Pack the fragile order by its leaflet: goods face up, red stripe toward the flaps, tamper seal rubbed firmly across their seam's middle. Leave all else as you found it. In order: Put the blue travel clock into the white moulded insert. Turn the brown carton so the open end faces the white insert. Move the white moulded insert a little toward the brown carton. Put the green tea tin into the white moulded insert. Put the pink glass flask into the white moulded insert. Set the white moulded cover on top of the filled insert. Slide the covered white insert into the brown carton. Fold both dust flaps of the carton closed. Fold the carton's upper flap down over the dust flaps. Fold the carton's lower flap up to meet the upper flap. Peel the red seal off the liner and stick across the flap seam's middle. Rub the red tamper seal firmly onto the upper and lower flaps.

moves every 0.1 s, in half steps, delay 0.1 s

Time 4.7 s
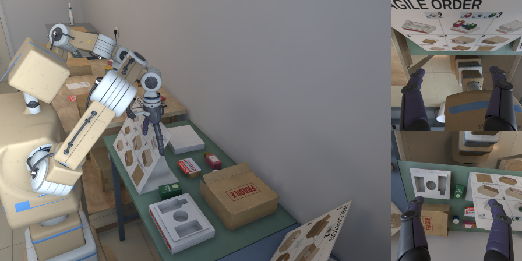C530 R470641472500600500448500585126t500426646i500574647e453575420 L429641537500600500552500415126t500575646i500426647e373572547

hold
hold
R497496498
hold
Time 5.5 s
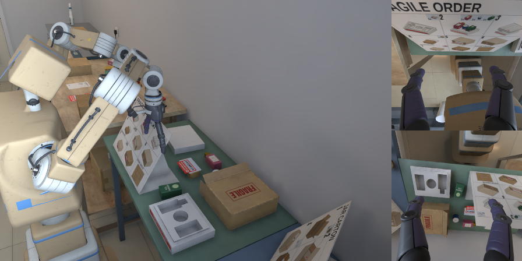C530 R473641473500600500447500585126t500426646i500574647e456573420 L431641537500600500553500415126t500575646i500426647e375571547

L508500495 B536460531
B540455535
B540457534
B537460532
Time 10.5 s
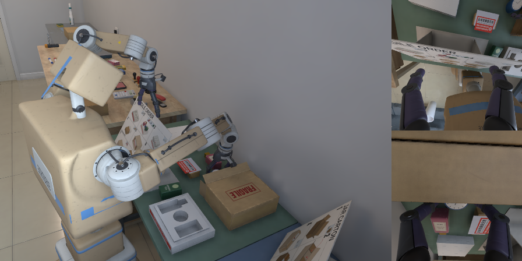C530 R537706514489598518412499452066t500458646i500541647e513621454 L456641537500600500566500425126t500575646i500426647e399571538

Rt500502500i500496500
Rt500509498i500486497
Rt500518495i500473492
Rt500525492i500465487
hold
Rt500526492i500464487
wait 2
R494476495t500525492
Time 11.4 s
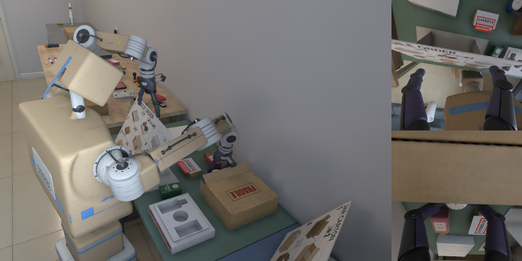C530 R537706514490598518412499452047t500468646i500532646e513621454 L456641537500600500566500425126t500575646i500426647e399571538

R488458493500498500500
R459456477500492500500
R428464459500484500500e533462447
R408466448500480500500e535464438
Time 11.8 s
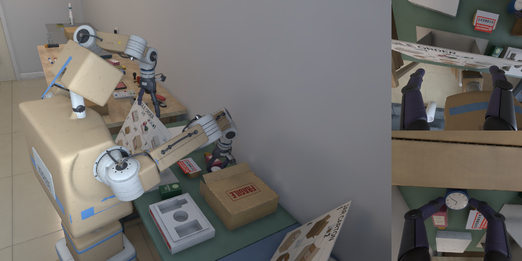C530 R534700513489598518413500450047t500468646i500532646e515615451 L456641537500600500566500425126t500575646i500426647e399571538

R401468444500478500500e526464443
R399472446499478502500e516470456
R402472446499478502500
R412474440497478500500
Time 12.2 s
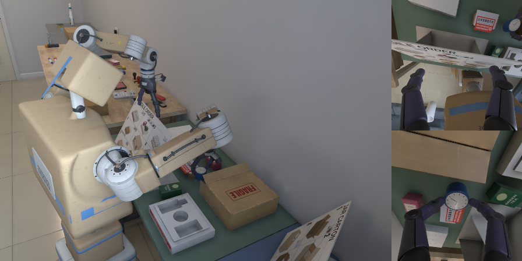C530 R515694502488598517422501438047t500468646i500532646e521607438 L456641537500600500566500425126t500575646i500426647e399571538

R422476434497478500500
R441482423497480503500
R457486410497480503500
R479492400497478503500
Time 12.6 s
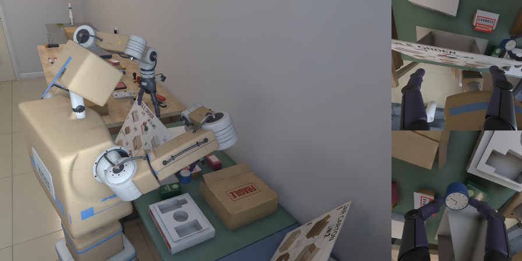C530 R500690489486598514432501427047t500468646i500532646e524603429 L456641537500600500566500425126t500575646i500426647e399571538

R492496390499478502500e520496413
R502498388499478502500e516500405
R503498386499478502500e511506398
R503498386497478503500e507512394
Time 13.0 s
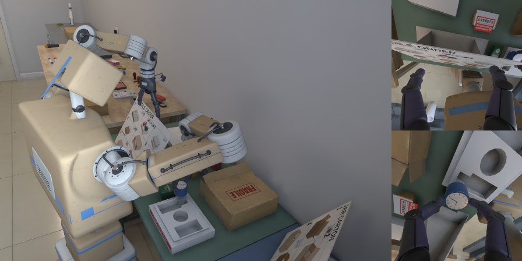C530 R498689468484598512443501418047t500468646i500532646e528602411 L457641537500600500566500425126t500575646i500426647e399571539

R504500392497480503500e500518399
R502512422499484502500e499522429
R499526458497492500500
R497520485
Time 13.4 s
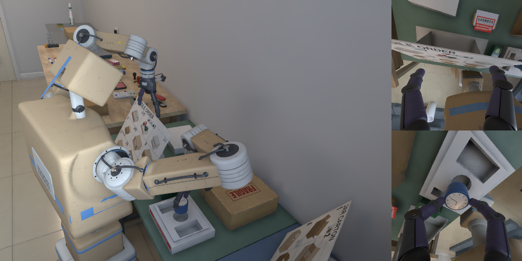C530 R499690447481598510455501411047t500468646i500532646e528606391 L457641537500600500566500425126t500575646i500426647e399571539

hold
hold
hold
hold
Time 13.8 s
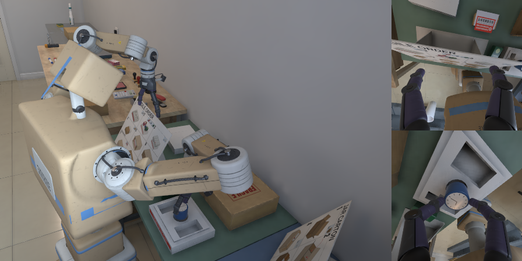C530 R499693445481598509456500410047t500468646i500532646e529608391 L457641537500600500566500425126t500575646i500426647e399571538

hold
hold
R497496503
hold
hold
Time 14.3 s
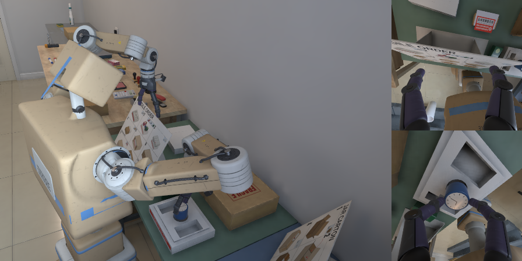C530 R499693446481598509456500410047t500468646i500532646e529608391 L457641537500600500566500425126t500575646i500426647e399571538

hold
R497498500
R498502499500500503500
R498506499
R498508499
R497508500
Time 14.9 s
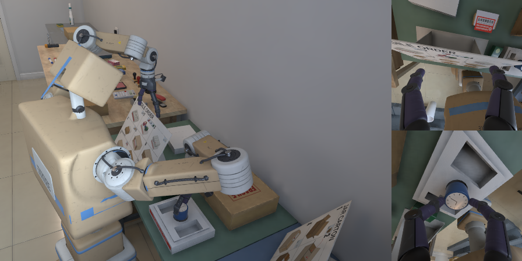C530 R499694446480598509456499410047t500468646i500532646e529609391 L457641537500600500566500425126t500575646i500426647e399571538

R497510500
R497510500
R498508499
R497508500
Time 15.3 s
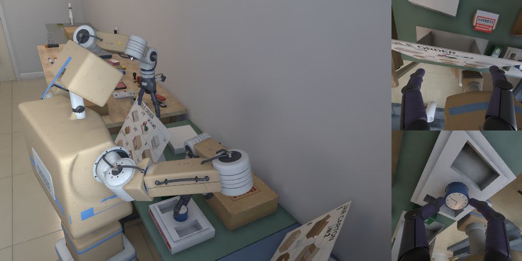C530 R499697446480598509456499410047t500468646i500532646e530610391 L457641537500600500566500425126t500575646i500426647e399571538

R497508500
R497508500
R497508500
R497508500
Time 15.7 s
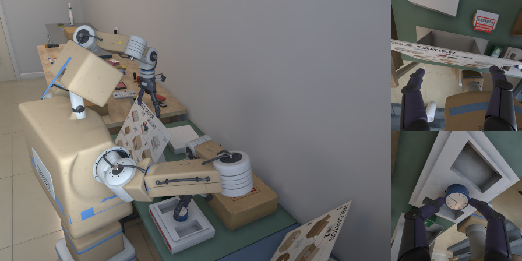C530 R499699446480598509456499410047t500468646i500532646e530612392 L457641537500600500566500425126t500575646i500426647e399571538

R497508500
R497506500
hold
hold
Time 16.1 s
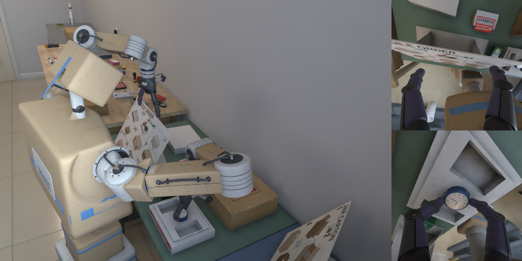C530 R499702446480598509456499410047t500468646i500532646e531613393 L457641537500600500566500425126t500575646i500426647e399571538

hold
Rt500516496i500475493
Rt500504499i500494499
Rt500498500i500501500
Rt500496500i500503500
Rt500494500i500506500
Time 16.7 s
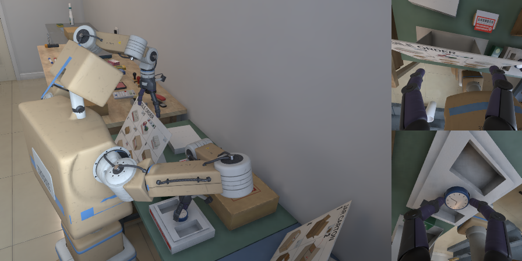C530 R499702446480598509456499410050t500467646i500533647e531613393 L457641537500600500566500425126t500575646i500426647e399571538

Rt500493500i500508500
Rt500495500i500506500
Ri500503500
R497490500
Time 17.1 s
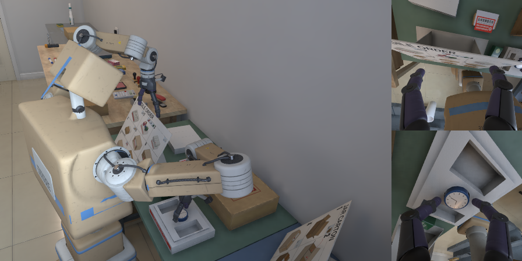C530 R499702446480598509456499410063t500460646i500539647e531613393 L457641537500600500566500425126t500575646i500426647e399571538

R497470500
R503450505t500492500i500508500
R519442521497508497500t500480500i500520500
R539448540494514498500t500469500i500531500e492462532
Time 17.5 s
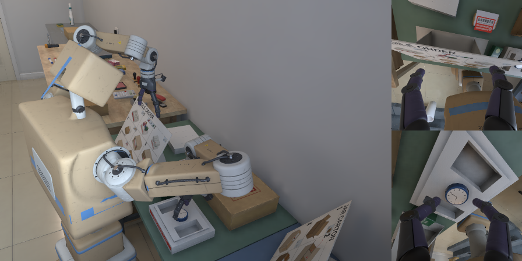C530 R500697446480598509456499410066t500458646i500541647e530610391 L457641537500600500566500425126t500575646i500426647e399571538

R557462557491520495500t500474500i500527499e496466556
R569472567492524494500t500484500i500517499e496474564
R572478570492526491500t500494499e496480571
R575480569492528491500t500498500e493486577
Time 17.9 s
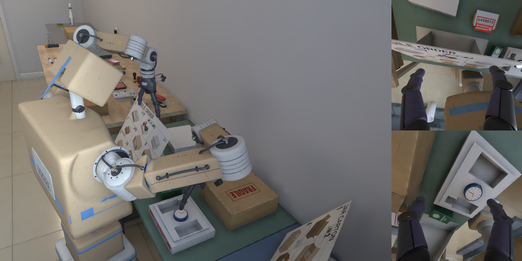C530 R511689456484598507444496417126t500427646i500572647e528604400 L457641537500600500566500425126t500575646i500426647e399571538

R574484571493528489500t500501500e490488582 L496498499
R574488571495528491500t500501500e486492587
R575492572495526491500t500501500
R577494571495526488500
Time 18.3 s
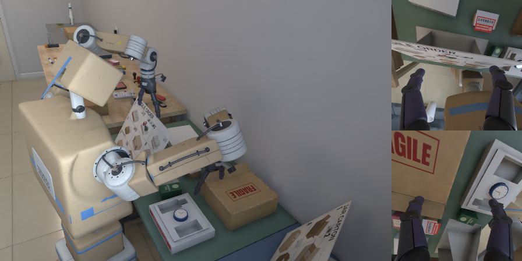C530 R527686471490599504429495430126t500426646i500574646e526601416 L457641537500600500566500425126t500575646i500426647e399571538

R577496571495526488500
R573502568496526489500
R561512558498524490500
R548516545498518490500
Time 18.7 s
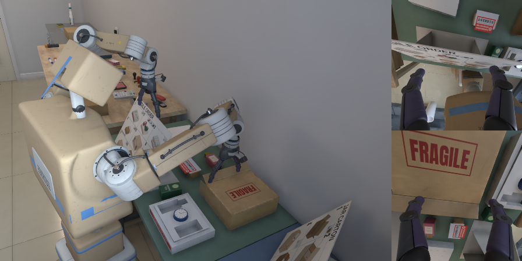C530 R543685485495600501417497444126t500426646i500574646e520603437 L457641537500600500566500425126t500575646i500426647e399571539

R527510524
R508502509
hold
hold
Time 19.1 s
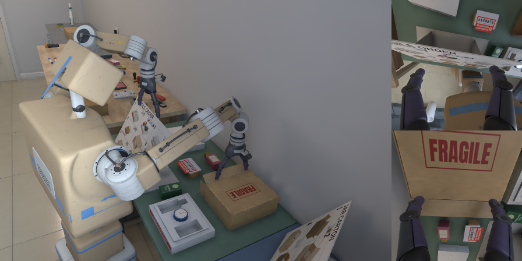C530 R549688492499600500413499451126t500426646i500574646e515609448 L456641537500600500566500425126t500575646i500426647e399571539

Rt500499500i500501500
Rt500494497i500506497
Rt500484490i500516491
Rt500477484i500524485
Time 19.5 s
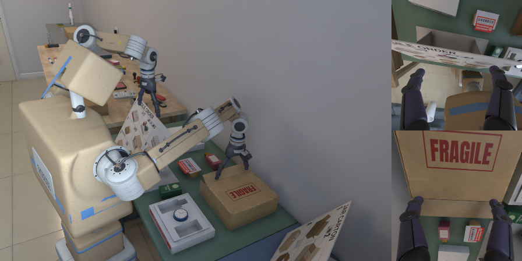C530 R550688492500600500413500450126t500423644i500577645e515609448 L457641537500600500566500425126t500575646i500426647e399571539

Rt500479483i500523484
hold
hold
Ri500503498
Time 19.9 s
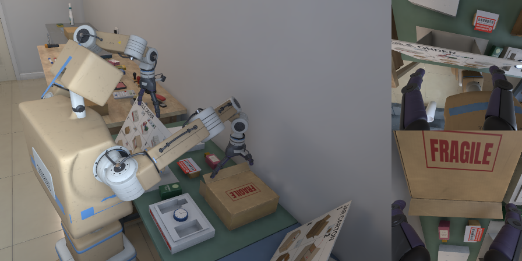C530 R550688492500600500413500450126t500400627i500600630e515609448 L457641537500600500566500425126t500575646i500426647e399571539

hold
R495504496500504500500t500501501i500499500
R493524496500512500500
R493540496500516500500i500498501
R495538496
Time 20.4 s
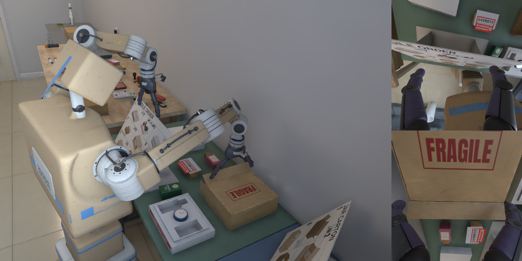C530 R549691492499600500411499455126t500400628i500598631e515610448 L456641537500600500566500425126t500575646i500426647e399571539

R495526496501504498500
R495520496
R495516496
hold
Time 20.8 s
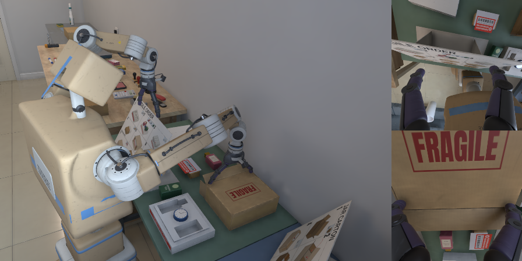C530 R549697492500600500409500458126t500401628i500599631e517614447 L457641537500600500566500425126t500575646i500426647e399571539

R494504498498496499500
R491502495498486499500
R488502490501472498500i500501499
R483502483501456498500
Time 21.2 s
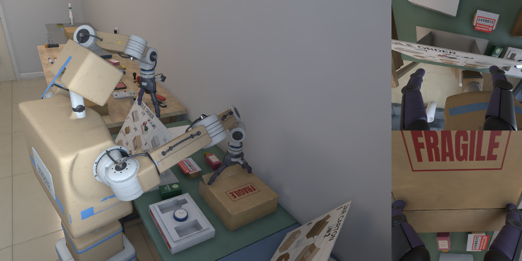C530 R548697491499600499412499453126t500400627i500599631e517614448 L456641537500600500566500425126t500575646i500426647e399571539

R478502479501446498500t500501501
R478502479501446498500
R477502481501446498500
R476502483501444498500t500501502
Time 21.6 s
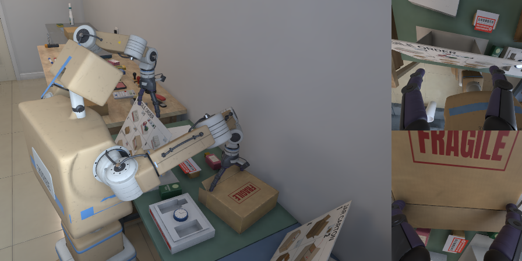C530 R544698488499600499433499426126t500400627i500600630e520610442 L456641537500600500566500425126t500575646i500426647e399571539

R474502484501446498500
R476502483501446498500
R478502482501446498500i500501499e510500482
R485502480500446500500e512508482
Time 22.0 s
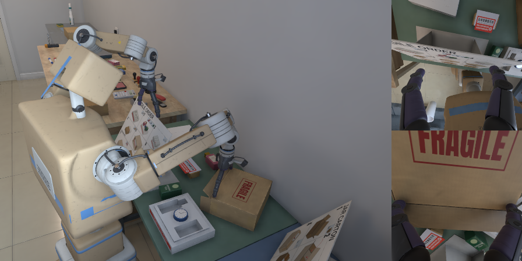C530 R540697485500600499464500407126t500400628i500600630e521607437 L456641537500600500566500425126t500575646i500426647e399571539

R490502481502454501500
R493502486502470501500t500502501
hold
hold
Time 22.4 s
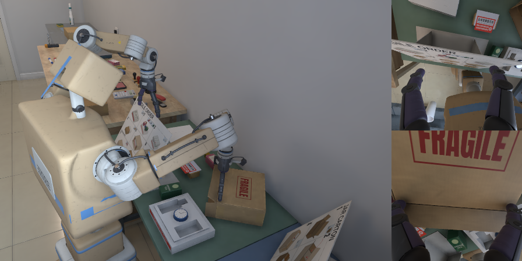C530 R538697482500600500488500401126t500400628i500600630e523607433 L456641537500600500566500425126t500575646i500426647e399571539

R500486497501502498500t500502501
R503472497501506498500
R504480495500512500500t500501500
R504502495500516500500t500499499i500501499
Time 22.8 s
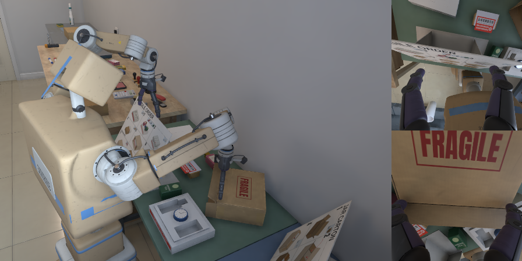C530 R539695482500600500485500401126t500402629i500600630e523605433 L457641537500600500566500425126t500575646i500426647e399571539

R503516497500512500500i500501500
R501518498
R498512499
R497504497i500499500
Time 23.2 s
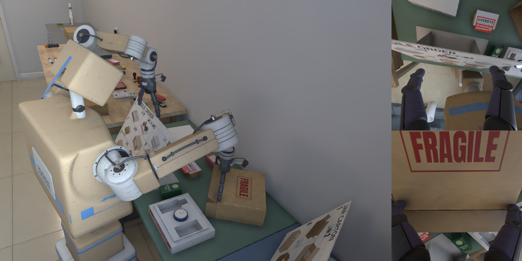C530 R540698482500600500478500402126t500401628i500602629e524607433 L457641537500600500566500425126t500575646i500426647e399571539

R496502492500490500500i500498501
R494502485500478500500
R493502476500464500500i500498501
R491502470501456498500
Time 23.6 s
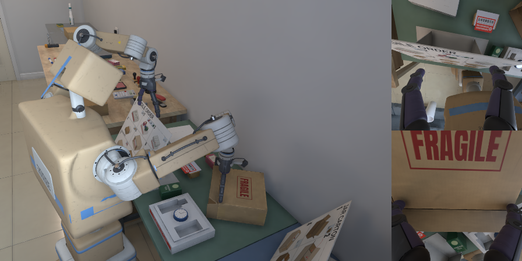C530 R539698480500600499487499401126t500400627i500601630e524607432 L456641537500600500566500425126t500575646i500426647e399571539

R492502465503452500500e514502465
R492502465502452501500t500501502e514504465
R495502465502454501500e511502468
R498502467502454501500e508498471
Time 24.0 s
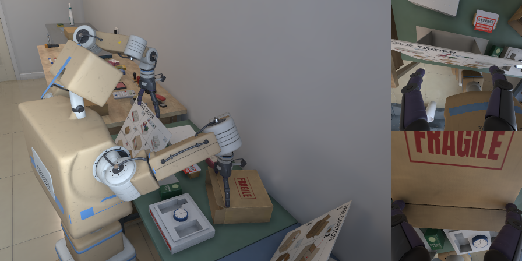C530 R538697474500600499519499402126t500399627i500599631e526606426 L456641537500600500566500425126t500575646i500426647e399571538

R500504469502454501500e508502471
R500504472502456501500t500502501e512512473
R500504474502456501500i500501499e510510475
R501504477502458501500e507506479
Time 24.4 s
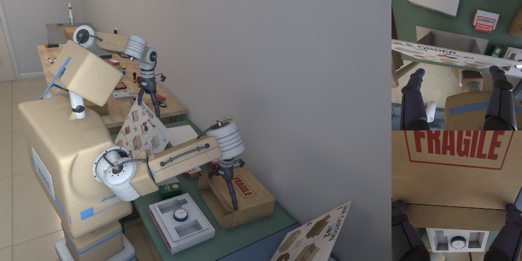C530 R538697469500600499547499412126t500400628i500599631e527605421 L456641537500600500566500425126t500575646i500426647e399571538

R500502484502470501500
Rt500503502
hold
Ri500501499
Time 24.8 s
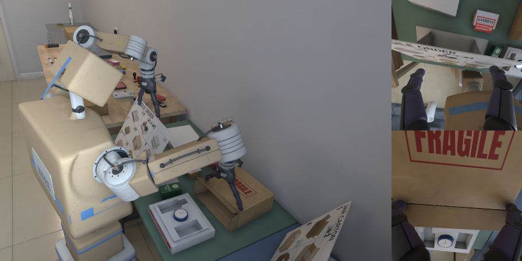C530 R538697466500600499560499420126t500400628i500599630e528605418 L456641537500600500566500425126t500575646i500426647e399571538

R498500499t500500499i500504497
R498478499502500501500
R497454497502506501500t500507506i500494504
R497436497500528500500t500513511i500487508
R496434499497554503500t500512511
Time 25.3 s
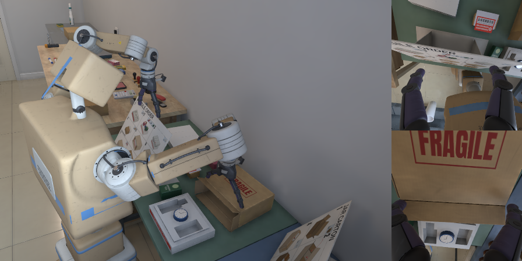C530 R539692466500600500557500418126t500403630i500599631e527603417 L457641537499600500566500425126t500575646i500426647e399571538

R494436501496574505500t500510508i500488507e483468512
R493440499495586503500t500511507i500488508e480464515
R479458491493588502500t500512508i500489508e483468504
R464474484493590502500t500510506i500490507e492482491
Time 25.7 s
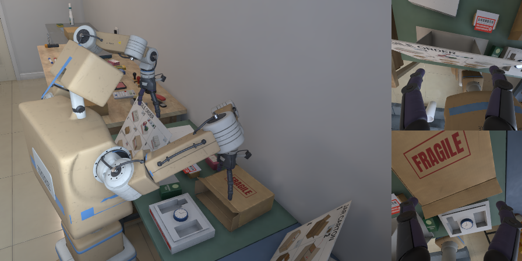C530 R538680466497600498508498400126t500418641i500584640e524597417 L457641537500600500566500425126t500575646i500426647e399571538

R451488475493590502500t500508503i500488505e494486485
R446494474492588504500t500508501i500486503e499494479
R443498471492588504500i500488501e498492480
R443498471490588502500t500504500i500487500e498494480
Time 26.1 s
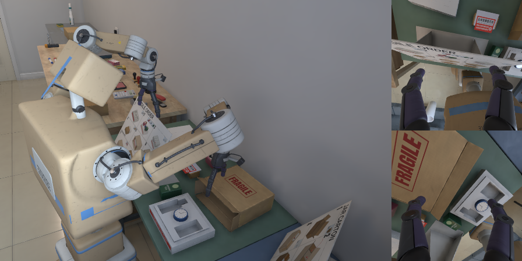C530 R528678461494600496448493415123t500430646i500569647e523593412 L457641537500600500566500425126t500575646i500426647e399571538

R443498471490588502500t500505500i500490500e502502481
R443498471489590501500t500509500i500495500e505508481
R445500473489590501500t500509500i500497500e500498484
R446504474487588500500t500504501i500488501e499496489
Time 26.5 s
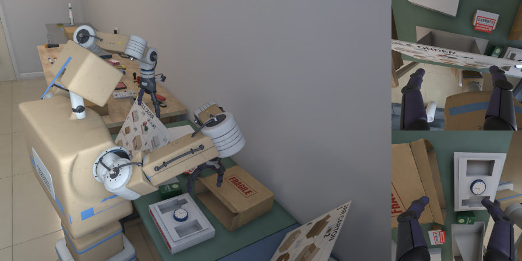C530 R517678455491599494408489462104t500438647i500559647e523593407 L457641537500600500566500425126t500575646i500426647e399571538

R449512477486588501500t500517502i500464498e504504493
R455524479486588501500t500501499i500501500e511518496
R460534480484590500500t500500499i500507500e516526500
R461542481486590499500t500493498i500520500e517532504
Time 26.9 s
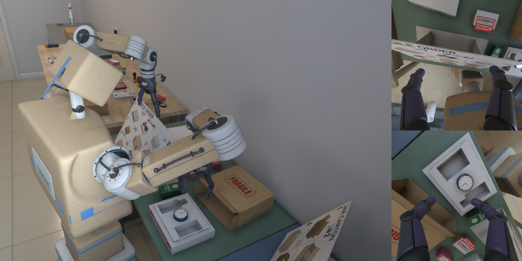C530 R508682450487599492404489524078t500448647i500542648e524594405 L457641537500600500566500425126t500575646i500426647e399571538

R463544482484588497500e518534507
R464544484484584497500i500504499e519540508
R469548485486574499500e518542510
R476548488488558498500
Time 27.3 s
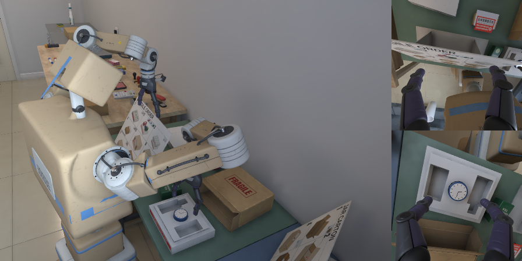C530 R501692447483598490435496576097t500443646i500557647e527600406 L457641537500600500566500425126t500575646i500426647e399571539

R485532493493534499500
R491510498498512499500
hold
hold
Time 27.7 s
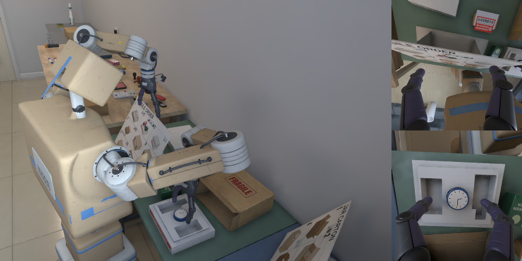C530 R498698445482598490452500588098t500443646i500557647e529606407 L457641537500600500566500425126t500575646i500426647e399571539

R500520503t500503500i500499500
R502542507t500502500i500498500
R501548506
R499536502
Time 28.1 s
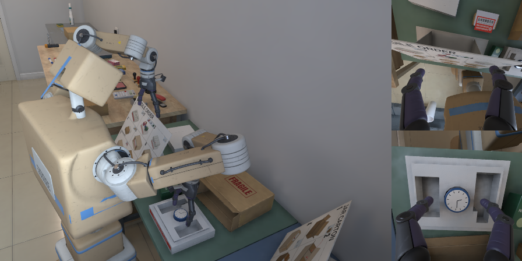C530 R499703446481598489452500587095t500444646i500556647e530609409 L457641537500600500566500425126t500575646i500426647e399571539

R497520497
hold
R497498500
Rt500505500i500494500
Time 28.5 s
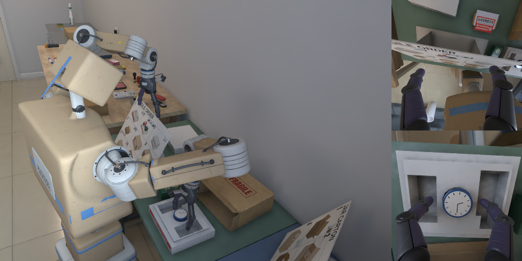C530 R499707446482598490452500587094t500444646i500555647e531612411 L457641537500600500566500425126t500575646i500426647e399571539

Rt500511500i500488500
Ri500488500
Rt500508500i500489500
Rt500501500i500499500
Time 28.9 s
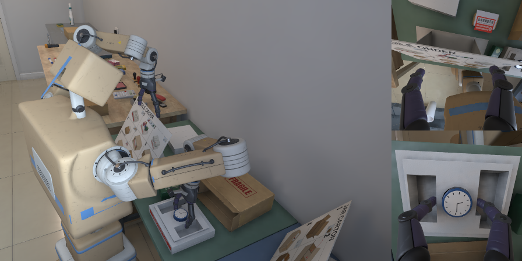C530 R499707446482598490452500587075t500454646i500546647e531612411 L457641537500600500566500425126t500575646i500426647e399571539

Rt500498500i500493500
Rt500503500i500485499
Rt500509500i500478498
Rt500511500i500482498
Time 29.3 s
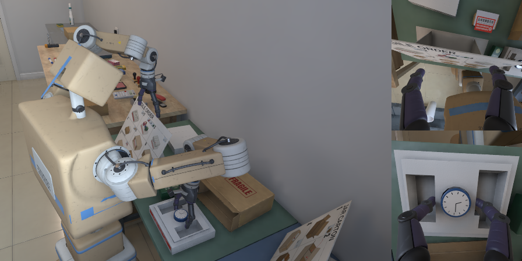C530 R499707446482598490452500587073t500452646i500542647e531612411 L457641537500600500566500425126t500575646i500426647e399571539

Rt500517499i500479497
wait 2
R497486500t500516499
R502474501
R526474506500492500500
R550482512500484500500
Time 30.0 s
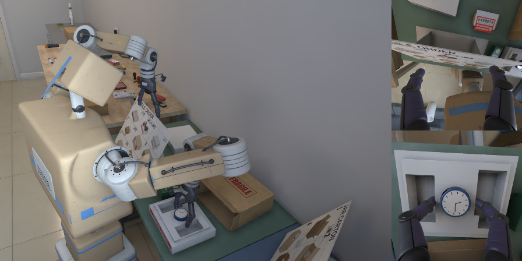C530 R499705446482598490452500587072t500453646i500541647e531611410 L457641537500600500566500425126t500575646i500426647e399571539

R557492519500484500500
R547500518500490500500
R527502512
hold
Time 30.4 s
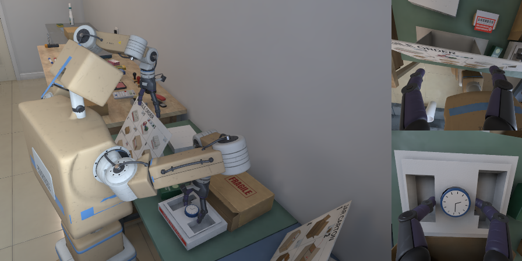C530 R510704450482598488443500583072t500453646i500541647e530610410 L457641537500600500566500425126t500575646i500426647e399571539

hold
hold
R502498504500500497500
R505500507e497496513
